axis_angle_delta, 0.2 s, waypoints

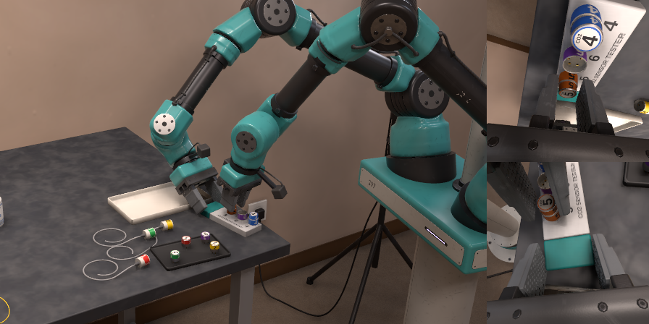R 626 -120 24, -31 70 -65, 91 41 0, 54. L 589 -68 48, 11 -25 -96, 91 41 0, 24. Camera 1223 1405 875, -37 -83 -41, -92 38 5

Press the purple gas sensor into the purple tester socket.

right gripper: 4.4
left position: 0.1 0.1 1.1; gripper: 3.3
